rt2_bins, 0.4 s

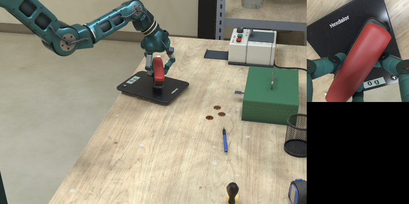R 426 418 85, -1 9 -100, -96 -29 -1, 33, tips 0 -27 152, 21 12 152, -21 12 152. Camera 806 -1026 809, -23 84 -49, 97 25 -3

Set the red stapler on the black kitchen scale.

0 125 131 103 128 131 129 201 128 129 127 127 128 127 128 128 127
